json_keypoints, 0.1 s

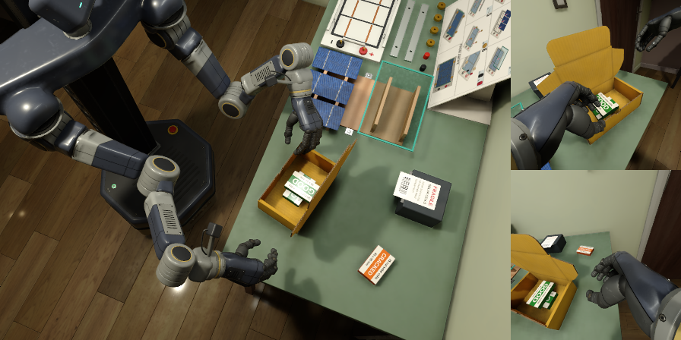R 685 -79 965, -7 70 -71, 100 8 -1, 28, tips 15 25 124, 21 68 126, 4 68 125, -12 69 122, -28 71 109. L 556 199 926, 5 -50 -87, -97 19 -16, 28, tips 15 -26 124, 21 -68 125, 4 -68 125, -13 -69 122, -28 -71 109. Base. Camera 804 -241 1967, -25 28 -93, 76 65 -1
{"right": {"points": [692.5, -163.0, 1049.4, 660.6, -80.6, 964.8, 708.7, -76.6, 964.3], "thumb": [14.9, 25.2, 124.5], "index": [21.0, 68.4, 125.7], "middle": [4.1, 68.5, 124.9], "ring": [-12.4, 68.7, 121.7], "little": [-27.7, 70.8, 108.9]}, "left": {"points": [550.7, 258.7, 1030.0, 533.2, 203.5, 922.2, 579.4, 194.5, 929.8], "thumb": [14.6, -25.6, 124.2], "index": [21.4, -68.2, 125.2], "middle": [3.6, -68.3, 125.2], "ring": [-12.6, -69.1, 121.7], "little": [-27.7, -70.8, 109.0]}, "base": [0.0, 0.0, 0.000]}

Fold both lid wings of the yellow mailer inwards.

{"right": {"points": [711.3, -129.9, 1064.4, 680.2, -47.3, 979.6, 728.1, -42.9, 980.0], "thumb": [15.1, 25.7, 124.5], "index": [21.0, 67.9, 125.9], "ring": [-12.5, 68.6, 121.8], "little": [-27.6, 70.7, 108.9]}, "left": {"points": [570.4, 306.0, 1020.6, 552.6, 242.8, 917.4, 599.6, 237.1, 923.9], "thumb": [14.9, -24.9, 124.2], "index": [20.8, -68.9, 125.2], "little": [-27.6, -70.5, 108.9]}}
